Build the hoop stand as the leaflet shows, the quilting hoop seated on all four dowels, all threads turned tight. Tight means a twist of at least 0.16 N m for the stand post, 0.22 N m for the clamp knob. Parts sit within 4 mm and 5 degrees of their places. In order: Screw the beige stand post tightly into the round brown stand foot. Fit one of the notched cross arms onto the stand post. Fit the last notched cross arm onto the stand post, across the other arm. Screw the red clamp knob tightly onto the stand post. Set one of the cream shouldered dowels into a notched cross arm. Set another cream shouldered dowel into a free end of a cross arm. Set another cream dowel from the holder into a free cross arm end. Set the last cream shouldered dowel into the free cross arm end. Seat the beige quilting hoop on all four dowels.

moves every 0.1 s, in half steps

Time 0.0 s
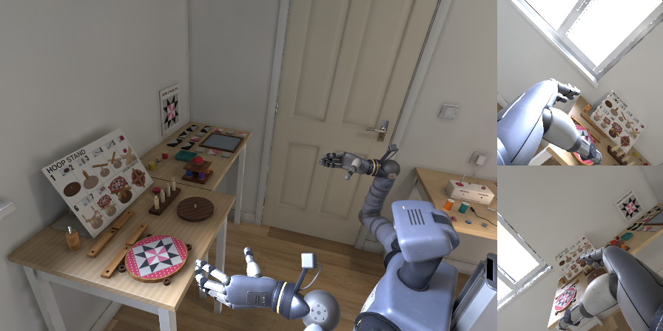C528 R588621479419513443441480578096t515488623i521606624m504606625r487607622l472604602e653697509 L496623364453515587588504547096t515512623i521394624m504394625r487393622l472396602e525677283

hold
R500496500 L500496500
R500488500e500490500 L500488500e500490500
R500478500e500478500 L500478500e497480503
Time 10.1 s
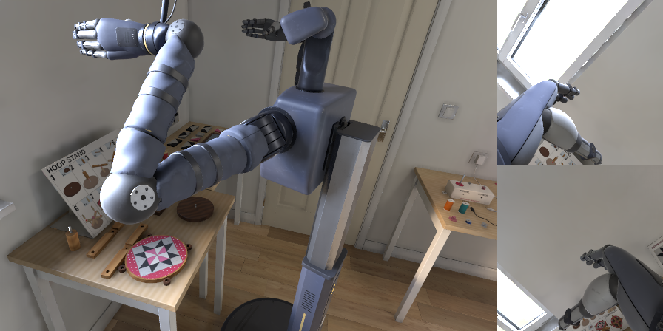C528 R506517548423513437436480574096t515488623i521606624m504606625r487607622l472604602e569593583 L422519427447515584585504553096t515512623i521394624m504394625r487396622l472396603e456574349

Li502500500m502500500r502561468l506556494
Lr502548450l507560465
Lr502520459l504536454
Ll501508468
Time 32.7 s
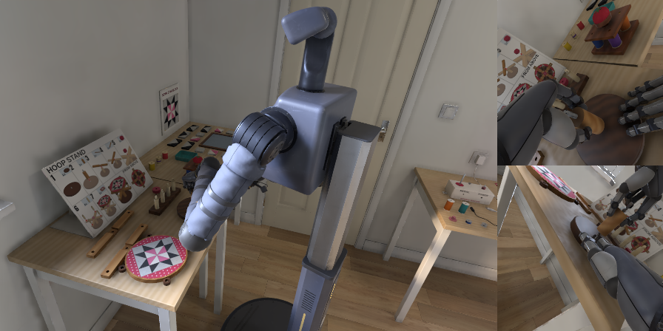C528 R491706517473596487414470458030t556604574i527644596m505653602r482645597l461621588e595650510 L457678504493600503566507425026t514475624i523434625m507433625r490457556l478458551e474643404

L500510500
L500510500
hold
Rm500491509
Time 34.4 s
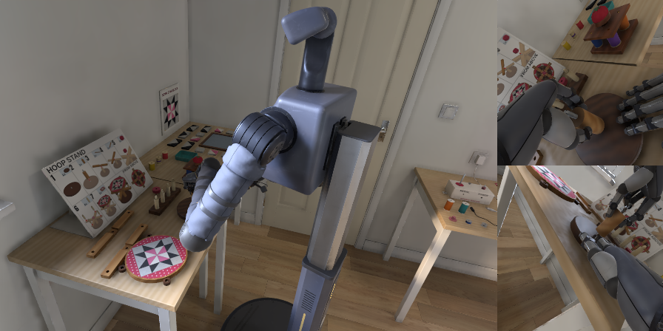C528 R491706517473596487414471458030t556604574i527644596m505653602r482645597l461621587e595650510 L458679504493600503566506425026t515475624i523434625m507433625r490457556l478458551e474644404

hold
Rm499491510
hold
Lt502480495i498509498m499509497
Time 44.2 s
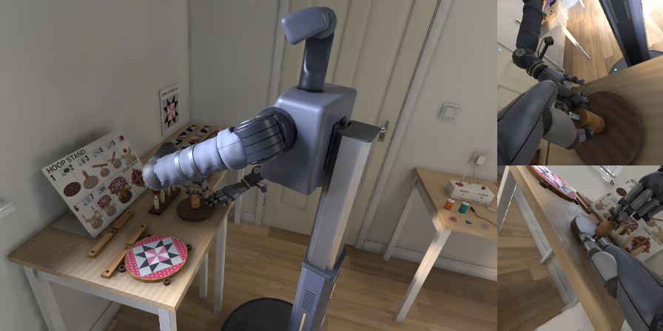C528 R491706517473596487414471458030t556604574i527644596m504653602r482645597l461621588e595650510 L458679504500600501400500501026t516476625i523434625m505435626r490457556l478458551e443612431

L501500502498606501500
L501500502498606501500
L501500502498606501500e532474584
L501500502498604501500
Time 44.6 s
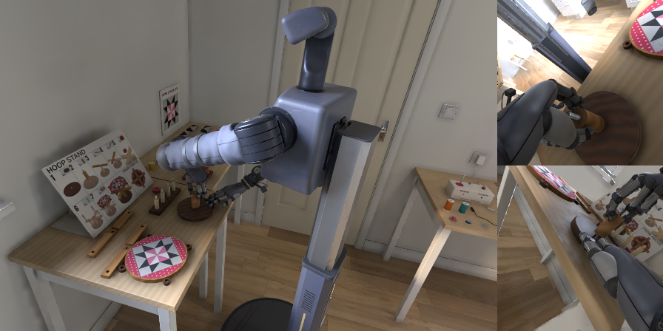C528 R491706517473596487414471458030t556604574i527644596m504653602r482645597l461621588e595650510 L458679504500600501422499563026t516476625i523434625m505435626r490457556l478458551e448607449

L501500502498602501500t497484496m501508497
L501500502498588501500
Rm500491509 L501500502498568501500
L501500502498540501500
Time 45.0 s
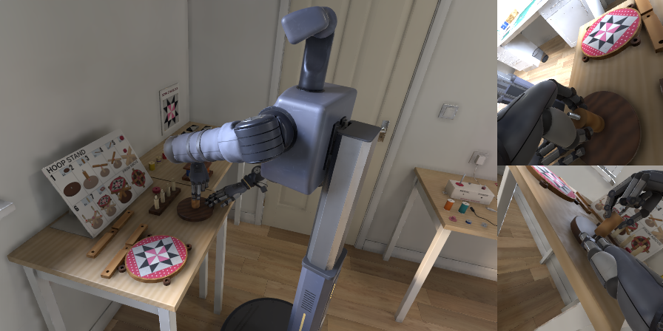C528 R491706517473596487414471458030t556604574i527644596m504653602r482645597l460621588e595650510 L457679504501600501477500597026t516476625i524434625m507434626r490457556l478458551e452604457

hold
L501500502499504503500
Le500492504
hold
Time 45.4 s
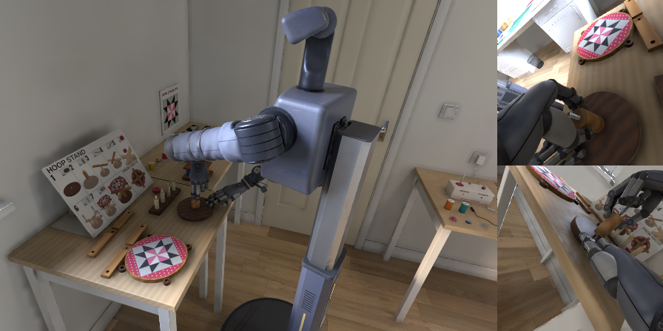C528 R491706517473596487414470458030t556604574i527644596m504653602r482645597l460621588e595650510 L457679504500600500481500598026t516476625i524434625m507434626r490457556l478458551e452603458

hold
Rm500492508 L501500502500506500500t498487497i499505499m500507498
L501500502500510500500t499495499i500502499m500503499
L501500502500502500500t500501500i500499500m500499500
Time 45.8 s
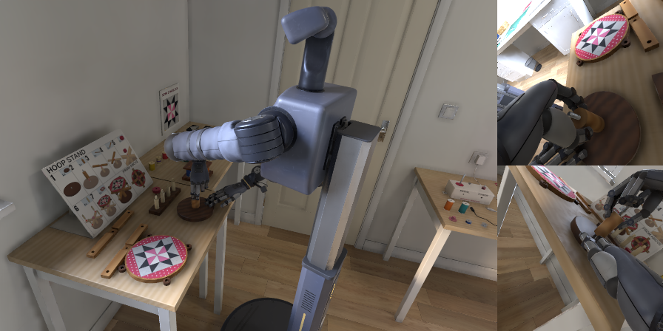C528 R491706517473596487414470458030t556604574i527644596m504653602r482645597l460621588e595650510 L458679504500600500485500599028t516476625i524433625m507434626r490457556l478458551e452602458

L501500502500488500500t500502500i500498500m500498500
L500500500500470500500t500503500i500497500m500497500
L500500500500450500500t500504500i500497500m500496500
Rm500492509 L500500500500426500500t500509500i500490500m500489499r500501502l500501501
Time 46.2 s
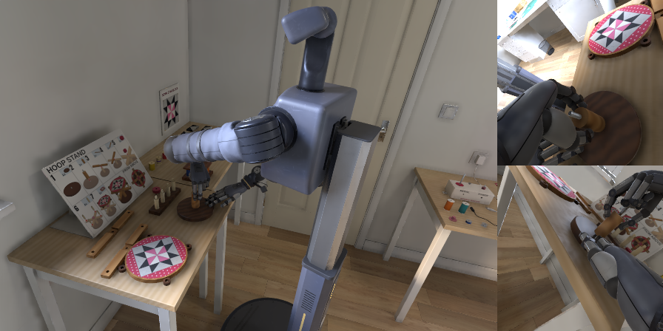C528 R491706517473596487414471458030t556604574i527644596m504653602r482645597l460621588e595650510 L458679504500600500465500594034t516479625i524430625m507430626r490457556l478458551e452604457

L498500501500406500500t500506500r500502506l501502505
L498502501500398500500r500501504l500502504e472516447
Rm500492508 L497502499500396500500r500503504l501502505
Rm500491509 L500500500500396500500r500502504l501501504
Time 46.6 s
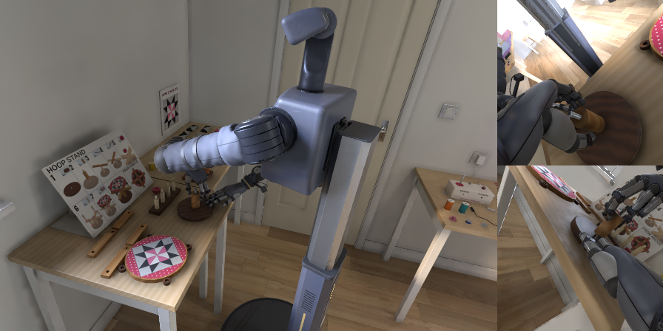C528 R491706517473596487414470458030t556604574i527644596m504654602r482645597l460621588e595650510 L458679504500600500412500547049t515485625i524421625m507421625r490459561l478460555e447608446

Rm500492508 L500500500502396499500m500501500l501500504
L498500501502398499500l500500502e474518400
L498500501502398499500r500500502l500500501
L498500501500396500500l500500501
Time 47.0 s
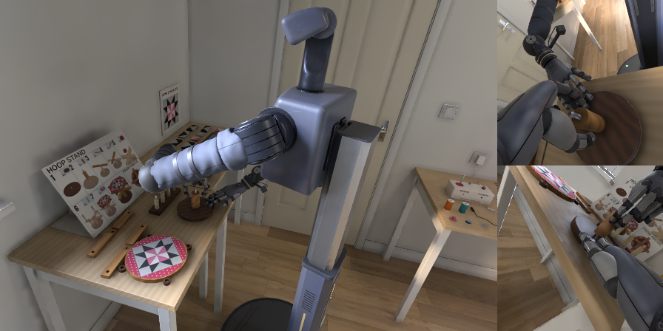C528 R491706517473596487414470458030t556604574i527644596m504653602r482645597l460621588e595650510 L458679504500600499407500464049t515485625i524421625m507421625r490461565l478461559e442612426

L500500500500396500500r500499501
L500500500503402501500r500499501e496502415
L500500500503408501500e504506429
Rm500492508 L500500500501412502500
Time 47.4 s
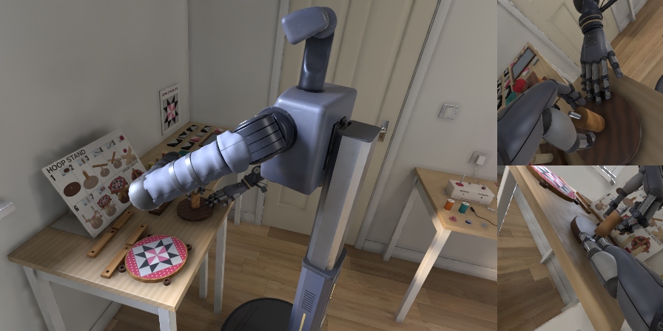C528 R491706517473596487414471458030t556604574i527644596m504654602r482645597l460621588e595650510 L457679504500600500453499412049t515485625i524421625m507421625r490460566l478461560e441614409

L501500502500414500500
L503502501502416499500e531542467
L501502502502412499500
L497500499500406500500
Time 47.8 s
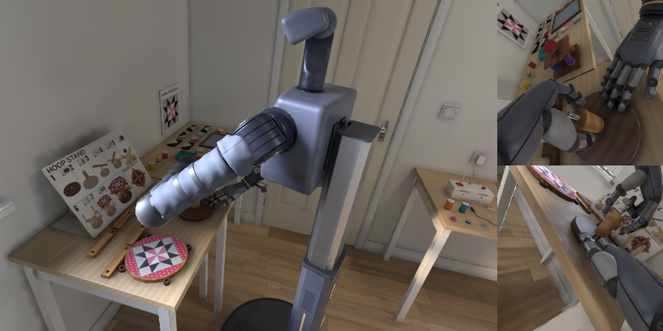C528 R491706517473596487414470458030t556604574i527644596m504653602r482645597l460621588e595650510 L458679504501600500514500401049t515485625i524421625m507421625r490460566l478461560e447622401

L498500501501400502500
L498502501499396503500
L498500501498396501500
L498500501498396501500e573554567
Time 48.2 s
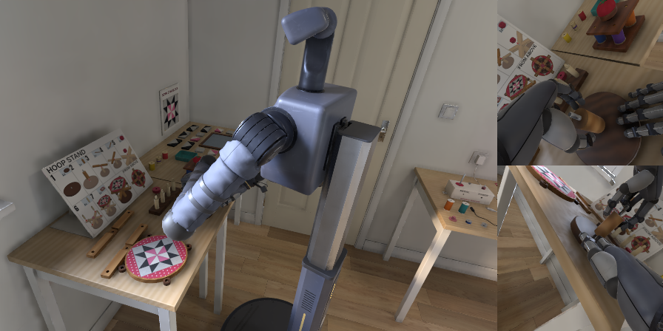C528 R491706517473596487414471458030t556604574i527644596m504653602r482645597l460621588e595650510 L457679504501600501577500436049t515485625i524421625m507421625r490460566l478461560e462637406

L500502500498394501500
L502502499498398501500t500496500i500504500m500504500
L504502498498414501500t500495500i500505500m500505500e557522576
L502502499497434499500t500495500i500505500m500505500
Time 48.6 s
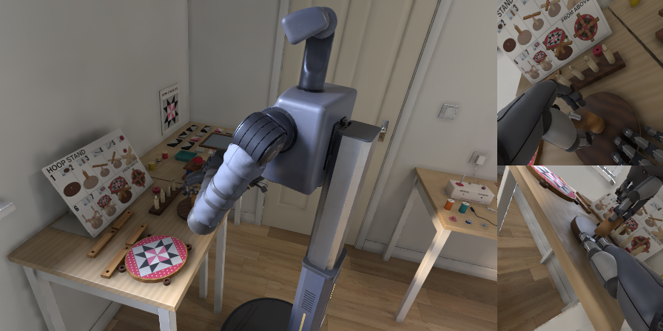C528 R491706517473596487414471458030t556604574i527644596m504654602r482645597l460621588e595650510 L457679504500600501600500499041t516482625i524425626m507426625r490460566l478461560e476644421

L500502500497458499500t499495500i500505500m500505500
Rm500491509 L500502500497478499500t499496500i500505500m500505500
L502502499498494501500t500495500i500505500m500505500
L500500500498502501500t500495500i500506500m500505500
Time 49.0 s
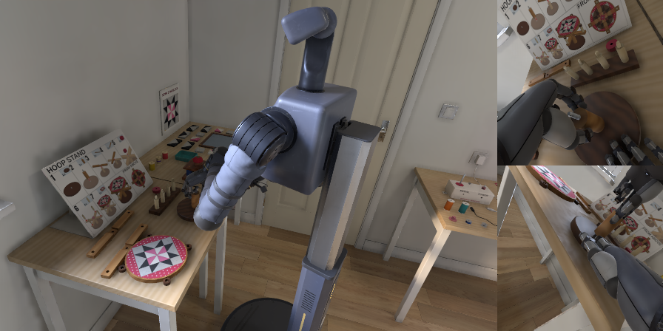C528 R491706517473596487414470458030t556604574i527644596m504653602r482645597l460621588e595650510 L457679504500600500599500513030t515477625i524431626m507432625r490460566l478461560e480645427

L500500500500506500500t500495500i500506500m500505500
L498500501500512500500t500500499i500506500m499500500
L500500500500528500500t500493498i499502499m500502499r500500499
L500500500500550500500t501487497i499504498m500504498r500500497l501500497
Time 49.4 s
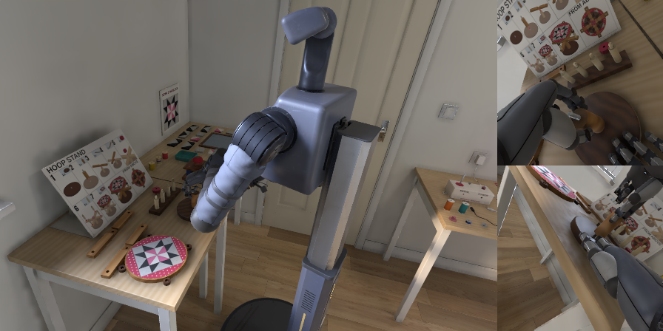C528 R491706517473596487414470458030t556604574i527644596m505653602r482645597l460621588e595650510 L457679504500600500600500498028t515476624i524433626m506433625r490460566l478461560e478644425

L498502501500574500500t501483496i499506498m500507498e445482434
Rm499492509 L498500501500594500500i499507498r500500497
L498500501499602498500r500500497l501500497
L498500501499604498500t500485496r500500497e425448428
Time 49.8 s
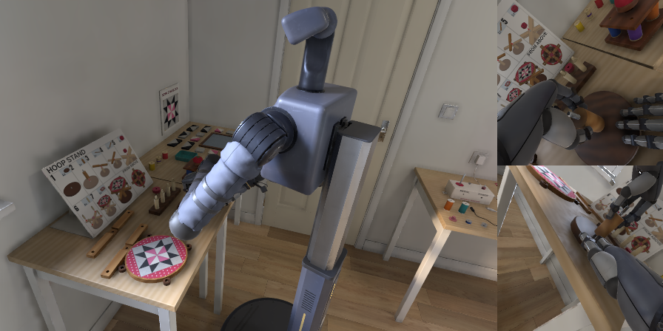C528 R491706517473596487414471458030t556604574i527644596m504654602r482645597l460621588e595650510 L457679504500600499577500436027t516475624i524433625m506433625r490460562l479461556e466639410

Rm500492508 L499500503500606500500r500500497l500500498
Rm500493507 L499500503502606499500r500500497l500500498
L501500502501602497500
Rm500492508 L501500502501600497500r500499498l500499498
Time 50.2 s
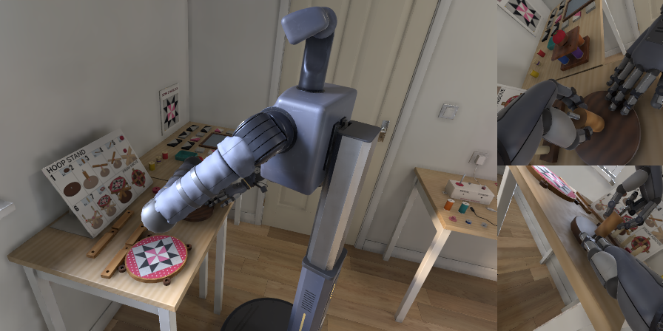C528 R491706517473596487414471458030t556604574i527644596m504654602r482645597l460621588e595650510 L458679504499600499512499401027t515475624i524433625m506433625r490460558l479461553e451626401

L499500503501594497500
L499500503501586497500
L501500502499584498500t500485497r499499499l500499499e466452541
L501500502499584498500
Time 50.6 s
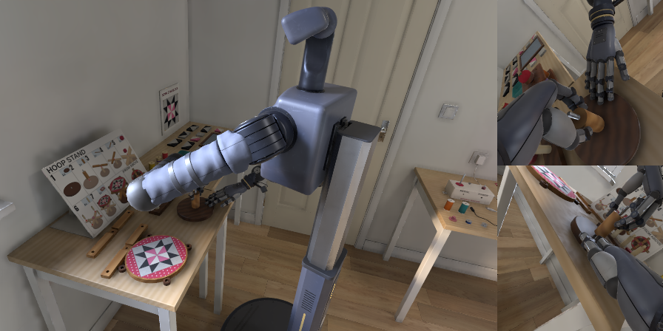C528 R491706517473596487414471458030t556604574i527644596m504653602r482645597l460621588e595650510 L458679504499600500450499413027t515475624i524434625m506433625r490459557l478459552e441613407

Rm501492509 L501500502499584498500
L501500502500592500500r500499499l500499499
L501500502500600500500
L501500502499604498500
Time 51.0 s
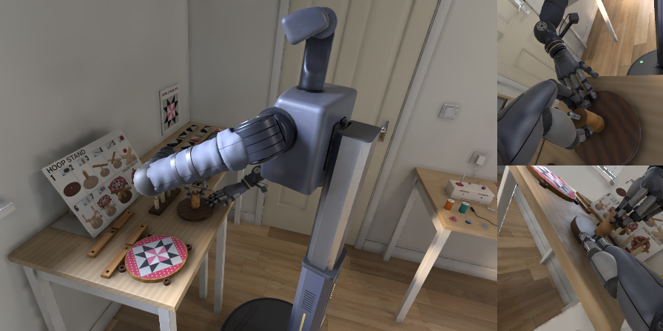C528 R491706517473596487414470458030t556604574i527644596m504654602r482645597l460621587e595650510 L458679504499600500407500464027t515475624i524433625m506433625r490458556l478458551e440611421

Rm500491509 L501500502499606498500
L503500501500606500500e521480604
Rm500491508 L503500501498606501500
Rm500493507 L502500499498606501500e529470596
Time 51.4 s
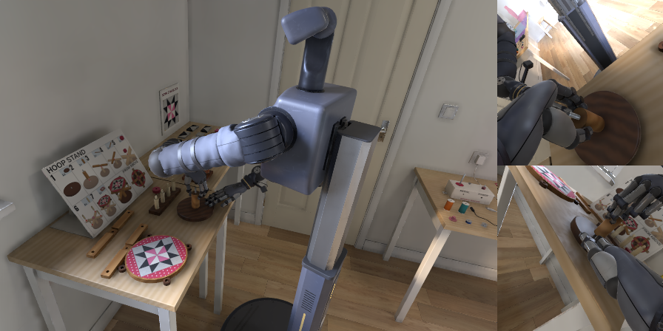C528 R491706517473596487414470458030t556604574i527644596m504653602r482645597l460621587e595650510 L458679504500600501408500538027t516475625i524433625m506434625r490458556l478458551e445608441

Rm500492507 L502500499498604501500
L502500499498604501500
Rl500500499 L502500499498604501500t498485496m500506497r500499500e527480556
Rm500491509 L502500499498590501500
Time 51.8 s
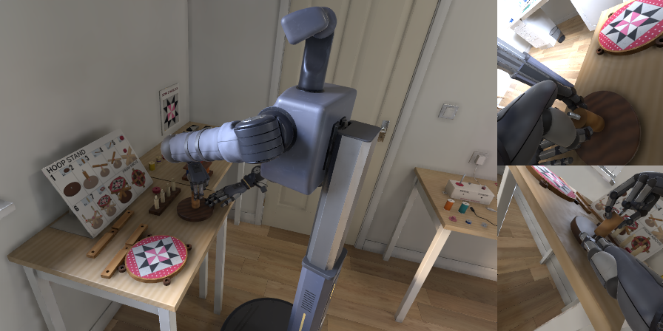C528 R491706517473596487414471458030t556604574i527644596m504653601r482645597l461620588e595650510 L457679504501600501458499591027t515475624i524433625m506433625r490457556l478458551e450603455

Rl500500499 L502500499498568501500
Rl499503496 L503500501498540501500
hold
Rm500491510
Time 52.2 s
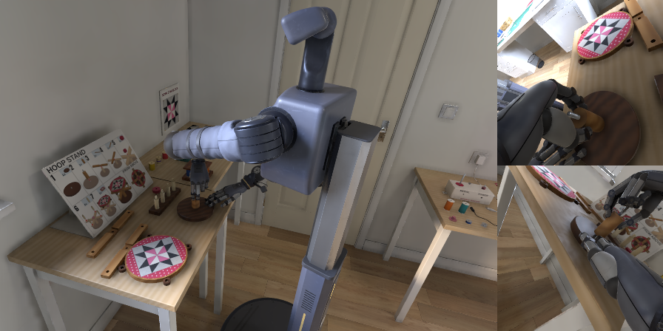C528 R491706517473596487414471458030t556604574i527644596m505653602r482645597l460620589e595650510 L457679504501600500481500598027t515475624i524433625m506433625r490457556l478458551e452601458

L502500499
Lt499488497i499505498m500506498
Rm500492509 L502500499498506501500t500496499i500502499m500502499
L502500499498510501500t500501500i500499500m500499500
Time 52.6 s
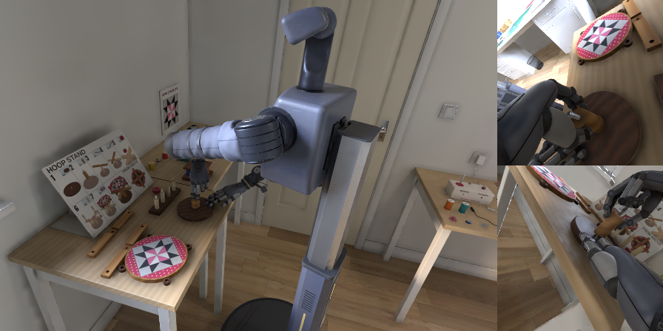C528 R491706517473596487414470458030t556604574i527644596m505654602r482645597l460621588e595650510 L457679504500600500483500599028t515476624i524433625m506433625r490457556l478458551e452601459

L503500501501504502500t500502500i500498500m500498500
L501500502501490502500t499503500i500497500m500496500
Rm499491509 L500500500500470500500t499503500i500496500m500496500
L497500499500452500500t500508500i500490500m500491500r500502504l500501501
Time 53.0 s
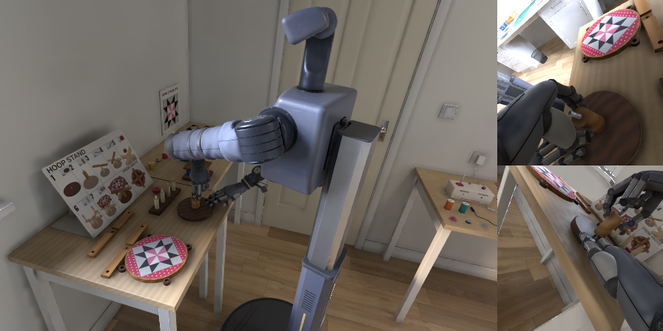C528 R491706517473596487414470458030t556604574i527644596m504654602r482645597l460621588e595650510 L458679504500600500470500596036t515480624i524429625m506428625r490457556l478458551e452602458

L497502499500428500500i500492500r500501504l501502505
Rm500492508 L498502501500408500500r500503504l500502504e480512465
Rm500493507 L500502500500400500500t500501500m500498500r500501505l501502506
Rm500492507 L498498501502398499500r500501505
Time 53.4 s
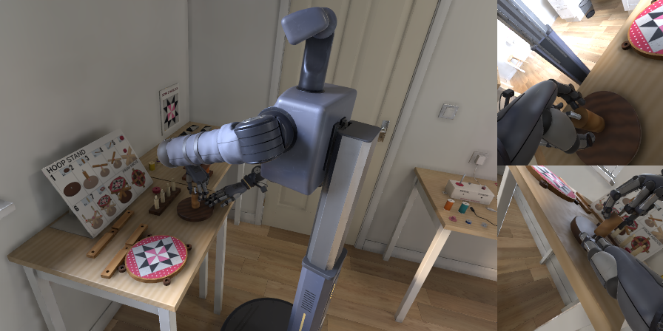C528 R491706517473596487414470458030t556604574i527644596m504654602r482645597l460621588e595650510 L458680504499600499418500557048t515485624i524422625m506422625r490460563l478461557e448605451

L498500501502396499500r500499503l501500504
L498500501500396500500r500500502e467516410
Rm500491509 L500500500500396500500l500500501
L500500500502396499500r500500501
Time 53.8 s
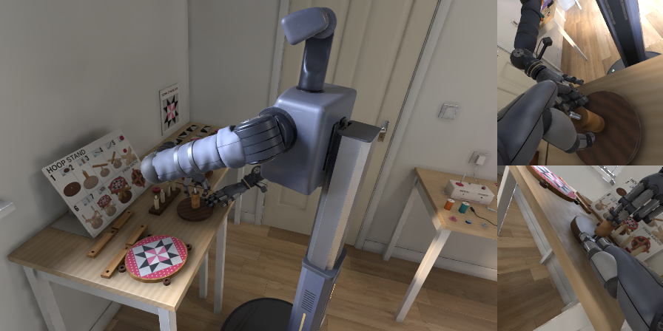C528 R491706517473596487414471458030t556604574i527644596m504653601r482645597l460621588e595650510 L458679504500600499401500484048t515485625i524422625m506422625r490460565l479461560e442609433

Rm500491509 L500500500502396499500e482510399
Rl500502497 L498500501503398501500
Rm500491510 L498500501503406501500
L503502501502414499500
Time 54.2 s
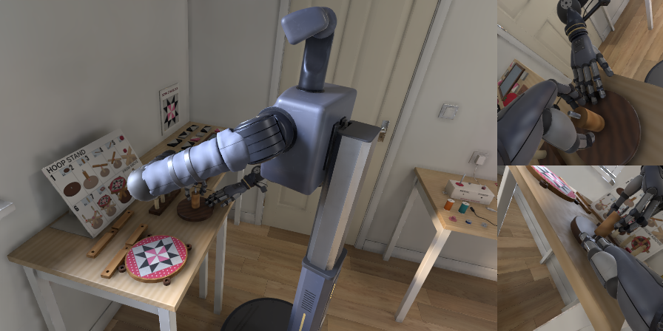C528 R491706517473596487414471458030t556604574i527644596m504653602r482645597l461620588e595650510 L457680504500600500436500423048t515485625i524422625m506422625r490460566l479461560e439610414

L503500501500420500500
Rm500492509 L500500500500422500500e510516458
L500500500500424500500
Rm500492508 L500500500500420500500
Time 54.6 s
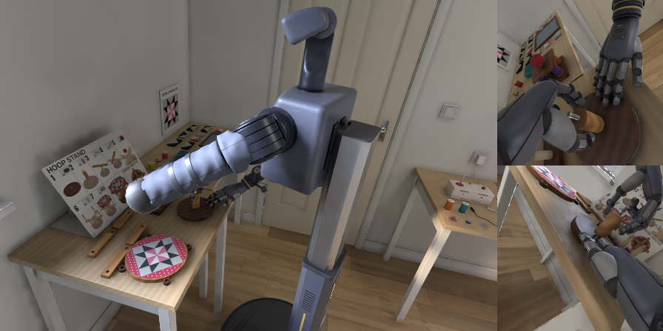C528 R491706517473596487414470458030t556604574i527644596m504654602r482645597l461620588e595650510 L458679504500600499480499402048t515485625i524422625m506422625r490460566l479461560e441613404

Rm500491509 L498500501501414502500
L496500502501408502500
Rm500492508 L496500502501400502500
L498502501500396500500
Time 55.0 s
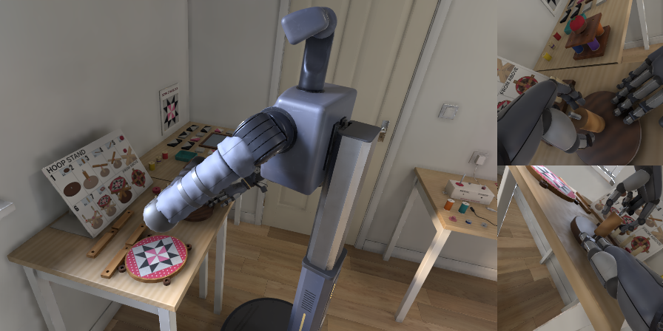C528 R491706517473596487414470458030t556604574i527644596m504653602r482645597l461620588e595650510 L457679504500600500553500415048t515485625i524422625m506422625r490460566l479461560e451627403

L500502500500394500500
L498502501498394501500e567556569
L500502500498396501500
L500500500498402501500t500495500i500505500m500505500
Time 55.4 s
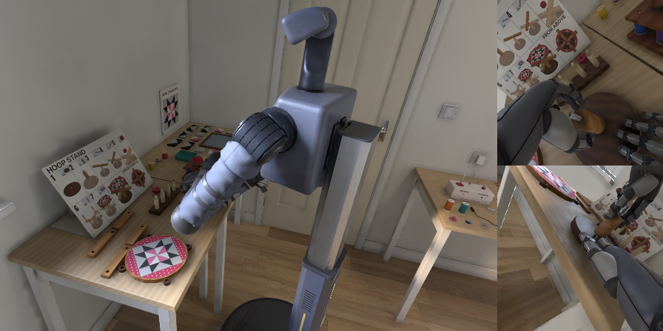C528 R491706517473596487414471458030t556604574i527644596m504654602r482645597l461620588e595650510 L457679504501600501597500475048t515485625i524422625m506422625r490460566l479461560e466639415

L502502499496420502500
L502502499496442502500t500495500e535510557
L502502499497464499500t500495500i500504500m500504500
L500500500500482500500t500496500i500504500m500504500
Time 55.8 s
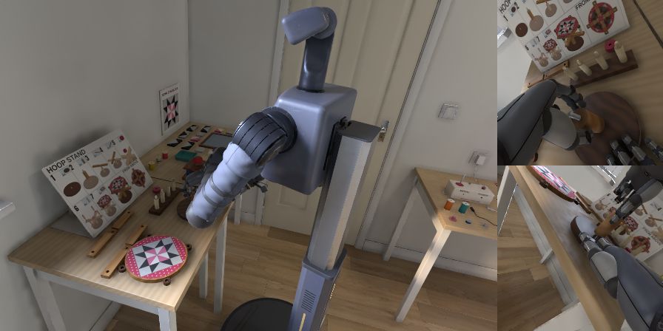C528 R491706517473596487414471458030t556604574i527644596m504654602r482645597l461620588e595650510 L457679504500600501599500513035t515479625i524428625m506428625r490460566l479461560e475642427

L500502500498498501500t500496500i500504500m500504500
L500500500498506501500t500500499i500504500m500504500
L498500501499508498500i500504500m500504500
Rm500491508 L498500501499514498500t500501500i500504500m500504500
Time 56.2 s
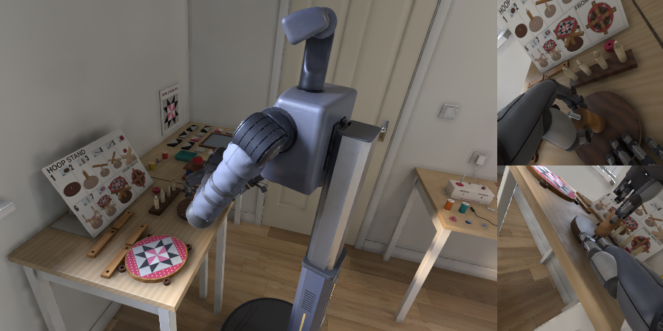C528 R491706517473596487414471458030t556604574i527644596m504653602r482645597l461620588e595650510 L457679504500600500600500509031t515479624i524433625m506433625r490460566l479461560e474642427

L500500500500534500500i500504500m500504500
L500502500500556500500t500496500i499501500m500501500
L501502502500580500500t501490498i499503499m500503498r500500498l500499498e444476433
Rm500492508 L501500502500598500500t501485497i499505498m500505498r500500497l501500497
